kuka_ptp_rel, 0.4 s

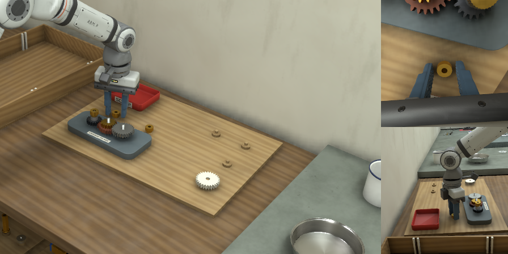R joints 7 44 80 0 56 -31, 690 -76 30, 0 0 -100, -40 92 0, 33. Torso joints 480. Base. Camera -466 -998 948, 72 43 -54, 55 -83 9

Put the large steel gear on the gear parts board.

PTP_REL {A1 0.13, A2 -2.06, A3 -0.56, A4 0.01, A5 2.60, A6 17.68}
